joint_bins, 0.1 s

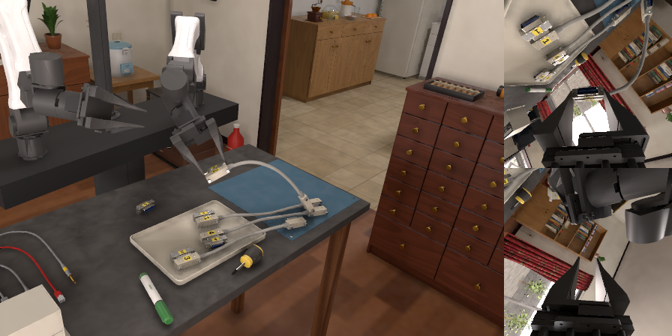R joints -13 -12 149 -46 51 62, 437 -244 292, 89 45 -2, -19 42 89, 29. L joints 50 48 65 16 120 -11, 519 -108 161, 81 -19 -55, 49 74 46, 54. Camera 1087 -762 617, -51 73 -46, 79 60 8

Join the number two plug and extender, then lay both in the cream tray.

128 128 128 128 128 128 99 130 137 122 128 129 139 150
